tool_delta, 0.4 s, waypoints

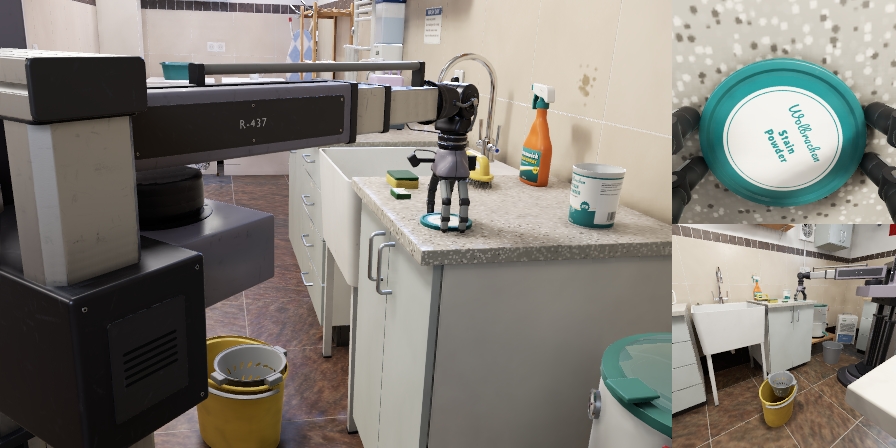R 244 357 1230, 0 100 0, -8 0 100, 102, tips 19 -60 146, 18 58 146, -18 59 146, -18 -60 146. Camera 1251, 1 29 96, 100 -3 0

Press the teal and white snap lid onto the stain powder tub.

R500500500500500500483t500511502i500481501m500480501r500520501
